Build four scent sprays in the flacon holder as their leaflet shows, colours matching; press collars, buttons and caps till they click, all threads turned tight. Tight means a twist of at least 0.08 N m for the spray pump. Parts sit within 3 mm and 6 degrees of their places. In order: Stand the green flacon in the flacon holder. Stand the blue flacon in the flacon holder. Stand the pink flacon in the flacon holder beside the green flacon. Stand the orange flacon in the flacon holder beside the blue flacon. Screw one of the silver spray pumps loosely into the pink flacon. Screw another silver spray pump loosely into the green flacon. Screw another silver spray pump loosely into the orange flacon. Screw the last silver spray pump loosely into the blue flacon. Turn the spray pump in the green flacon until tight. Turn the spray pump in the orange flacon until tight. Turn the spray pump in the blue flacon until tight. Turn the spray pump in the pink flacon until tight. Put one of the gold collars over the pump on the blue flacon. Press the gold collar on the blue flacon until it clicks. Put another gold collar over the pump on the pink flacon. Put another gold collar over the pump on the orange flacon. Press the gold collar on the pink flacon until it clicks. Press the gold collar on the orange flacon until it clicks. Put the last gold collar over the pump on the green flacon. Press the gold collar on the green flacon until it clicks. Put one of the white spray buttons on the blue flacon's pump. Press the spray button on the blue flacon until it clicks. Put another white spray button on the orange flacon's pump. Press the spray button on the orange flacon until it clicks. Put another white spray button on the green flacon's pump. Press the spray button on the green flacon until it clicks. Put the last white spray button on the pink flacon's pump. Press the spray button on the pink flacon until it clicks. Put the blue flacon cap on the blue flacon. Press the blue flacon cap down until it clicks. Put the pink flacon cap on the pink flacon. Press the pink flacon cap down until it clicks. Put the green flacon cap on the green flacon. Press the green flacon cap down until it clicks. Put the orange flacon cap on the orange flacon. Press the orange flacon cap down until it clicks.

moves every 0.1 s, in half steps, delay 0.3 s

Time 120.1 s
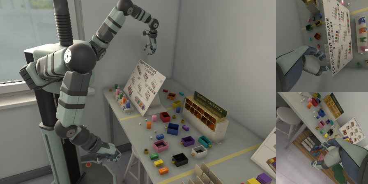C527 R472653388500600500592500538048t513509605i520569605m506570605r492533555e457542383 L519587586443574535426435519029t512482604i520440605m505440605r492466555e481513528

L505486503503490495500
L500494500501498497500
hold
hold
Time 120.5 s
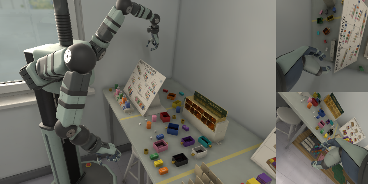C527 R472653388500600500592500538048t513509605i520569605m506570605r492533555e457542383 L523581588443577528419441500029t512482604i520440605m505440605r492466555e480511528

hold
L498500501
L501504502500496500500
L505514503502486499500
L510526505502476499500
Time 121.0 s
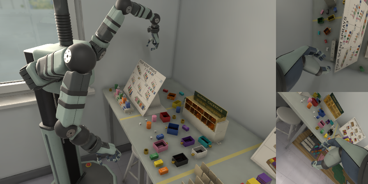C527 R472653388500600500592500538048t513509605i520569605m506570605r492533555e457542383 L523581588444577529419441500029t512482604i520440605m505440605r492466555e480511528

L515538508504466499500
L519550513505456496500
L522564516507446496500
L521574521511436495500e548548521
